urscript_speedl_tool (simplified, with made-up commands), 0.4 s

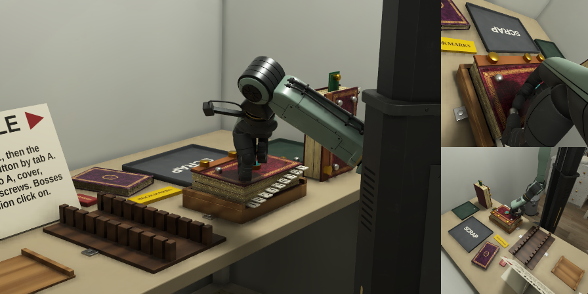R 56 455 1456, -1 100 1, -1 -1 100, 3, tips 22 39 128, 25 68 129, 9 54 76, -13 52 67. Base. Camera 535, 0 26 97, 100 -1 0

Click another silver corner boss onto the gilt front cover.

speedl(in_tool([0.001, 0.000, -0.017, 0.00, 0.00, 0.00]), a=5)
rq_move(255)
set_thumb([0.000, 0.000, 0.000])
set_index([0.000, 0.000, 0.000])
set_middle([0.000, 0.000, 0.000])
set_ring([0.000, 0.000, 0.000])
set_base([0.000, 0.000, 0.000])
